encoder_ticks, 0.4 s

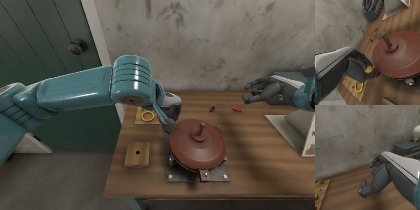R joints 36 62 2 135 52 -74 95, 553 -284 171, 44 63 -64, 82 -57 0, 32, tips 16 14 108, 16 80 109, 7 44 74. L joints 100 19 -74 118 60 -84 55, 481 -37 106, -1 -1 -100, -76 65 0, 17, tips 14 -29 124, 24 -61 126, 6 -61 125. Torso joints 140. Base. Head 0 43. Camera 230 0 415, 73 0 -68, 0 -100 0
2458,2752,2067,3584,2641,1208,3126,32,16,14,108,16,80,109,7,44,74,3187,2266,1209,3386,2731,1095,2672,17,14,-29,124,24,-61,126,6,-61,125,140,0,0,2048,2047,2537

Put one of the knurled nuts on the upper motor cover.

2458,2752,2067,3584,2641,1208,3126,32,16,14,109,15,80,109,7,44,74,3159,2302,1238,3313,2903,1226,2271,3,16,-44,120,22,-53,123,6,-56,123,140,0,0,2048,2046,2536
